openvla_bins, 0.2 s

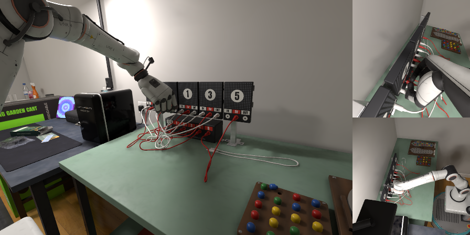R -48 -28 820, 13 74 66, 81 30 -50, 0, tips 26 54 154, 26 80 156, 9 64 90, -15 61 81, -31 59 73. Base. Camera 1097, -6 -96 -28

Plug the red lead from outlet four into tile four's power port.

128 128 128 128 128 128 0 127 129 128 128 128 128 128 128 128 128 128 128 128 128 128 128 128 128
